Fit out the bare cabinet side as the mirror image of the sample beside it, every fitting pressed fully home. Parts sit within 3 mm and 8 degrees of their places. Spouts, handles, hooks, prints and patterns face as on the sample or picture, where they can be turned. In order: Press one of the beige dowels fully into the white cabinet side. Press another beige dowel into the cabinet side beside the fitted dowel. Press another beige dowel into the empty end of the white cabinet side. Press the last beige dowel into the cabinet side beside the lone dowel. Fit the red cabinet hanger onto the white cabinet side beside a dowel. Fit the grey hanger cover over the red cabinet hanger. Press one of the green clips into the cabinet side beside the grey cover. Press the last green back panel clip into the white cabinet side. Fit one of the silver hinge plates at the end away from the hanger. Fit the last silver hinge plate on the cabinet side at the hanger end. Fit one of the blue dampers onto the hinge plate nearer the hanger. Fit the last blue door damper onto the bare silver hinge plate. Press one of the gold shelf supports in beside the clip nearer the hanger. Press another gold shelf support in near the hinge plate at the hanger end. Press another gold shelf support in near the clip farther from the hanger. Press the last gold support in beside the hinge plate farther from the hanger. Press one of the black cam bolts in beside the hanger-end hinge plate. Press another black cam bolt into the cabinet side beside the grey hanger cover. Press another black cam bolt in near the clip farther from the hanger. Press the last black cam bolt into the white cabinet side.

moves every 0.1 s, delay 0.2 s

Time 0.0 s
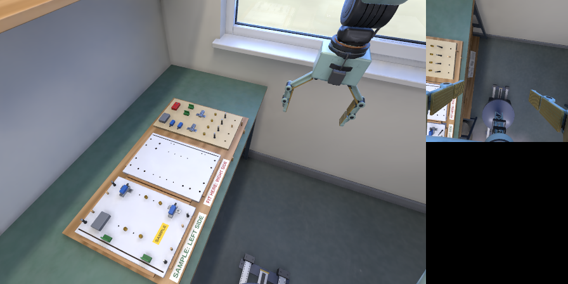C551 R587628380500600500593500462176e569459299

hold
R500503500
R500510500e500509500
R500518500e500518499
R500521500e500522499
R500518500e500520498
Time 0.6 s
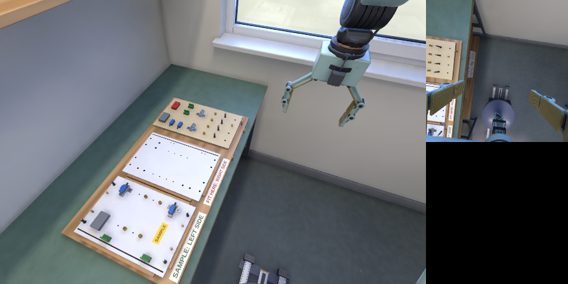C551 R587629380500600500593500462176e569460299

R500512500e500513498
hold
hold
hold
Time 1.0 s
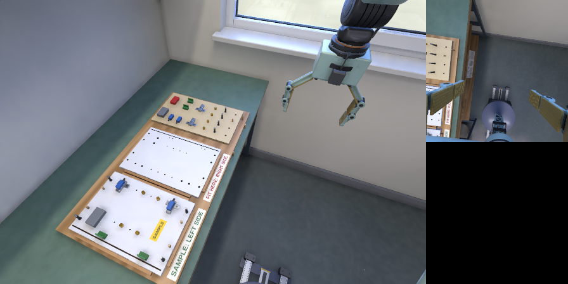C551 R587627380500600500593500462176e569459299

hold
hold
R495503504500500500460
R489506511500500500460
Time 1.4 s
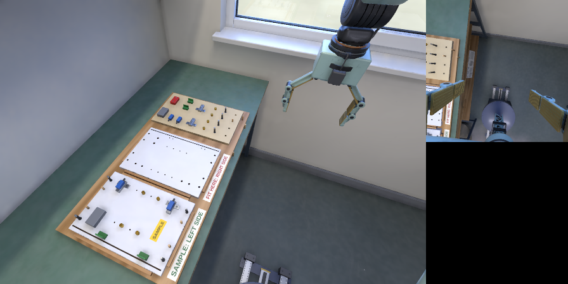C551 R587628380500600500593500462176e569459299

R481512521500500500460
R474516528500500500460
R469518533500500500460
R467518534501500500460
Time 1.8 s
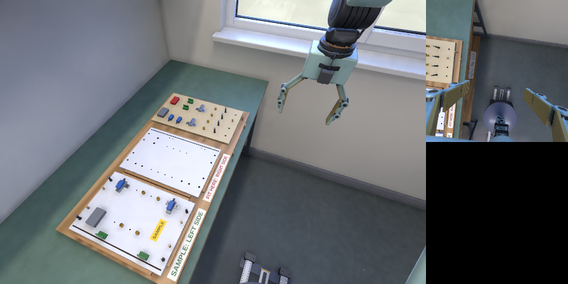C551 R579632389500600499592500462139e566464307

R467519535501500501460
R467520536501500501460
R467521536502500501460
R467522535502499501460
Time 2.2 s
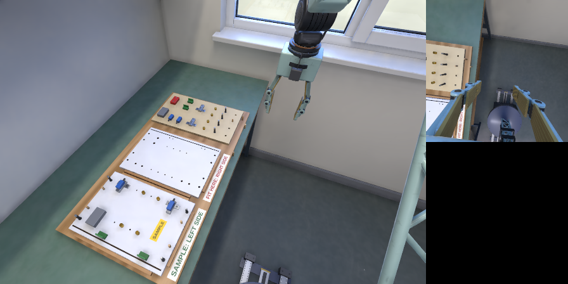C551 R564641404501600498592499462081e558473322

R468522534502499501460
R468524534502500501470
R468525533
R470527532
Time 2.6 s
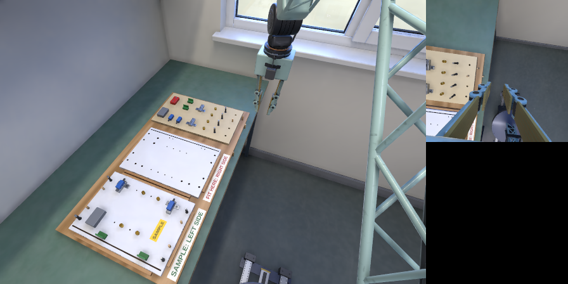C551 R550651419501600498593499462023e551485335

R474529529
R479530523
R487526515
R493520507
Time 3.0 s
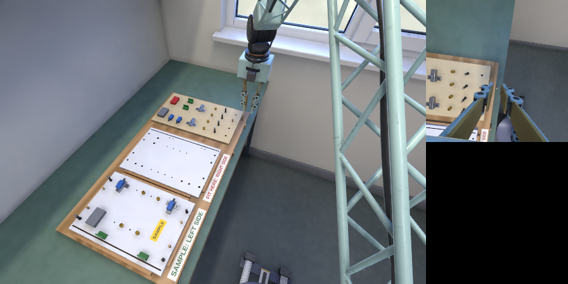C551 R538663431501600498593498462022e544498347

R498511503
R500506501
hold
R500500500
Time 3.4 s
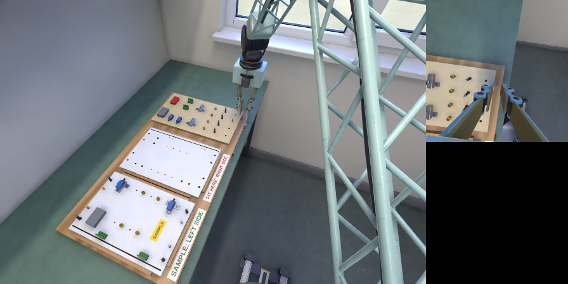C551 R537669433500600499593499462022e543502350

hold
hold
R500504500
R500508500
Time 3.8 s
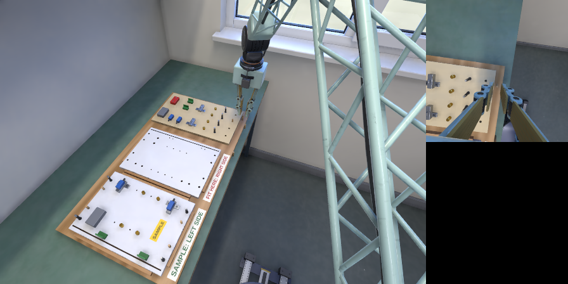C551 R537669433500600500593500462022e543502350

R500512500
R500513500
R500510500
R500506500
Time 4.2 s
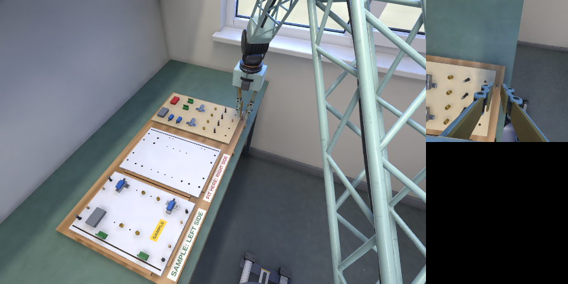C551 R537673433500600500593500462022e543503351

R500502500
hold
hold
hold
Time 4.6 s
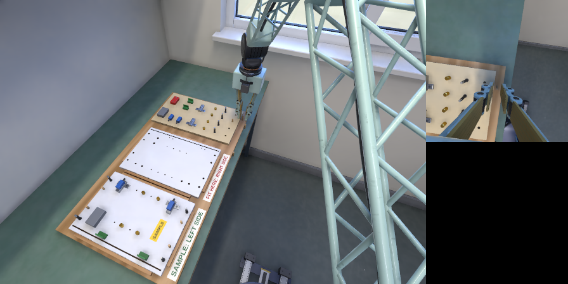C551 R537675433500600500593500462022e543505352

R500500500500500500478
hold
hold
hold
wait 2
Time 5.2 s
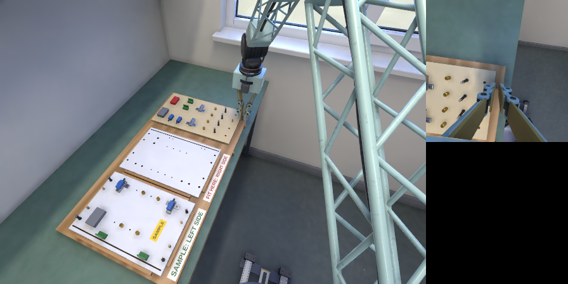C551 R537675433500600500593500462006e543505352

R500496500
R499488499
R495480490
R487475477
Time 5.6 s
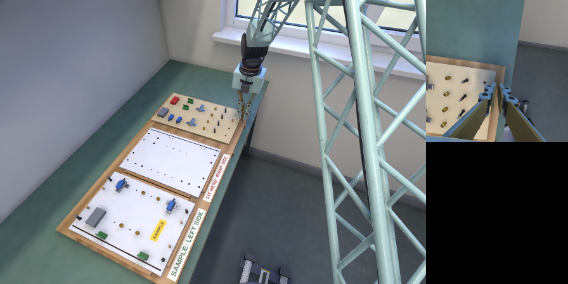C551 R537674433500600500593500462006e543504351

R480476465
R476484456
R475493453
R474498451498500500500
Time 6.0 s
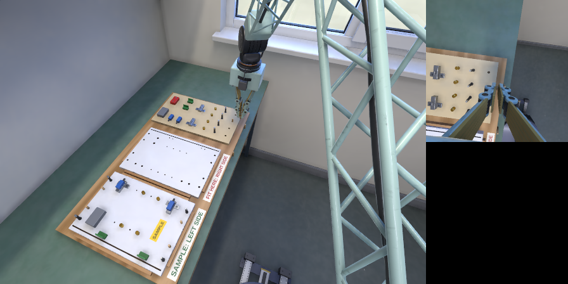C551 R530664422500600502593501462006e538491340

R473500451
R473501452
R474500451
R474500451
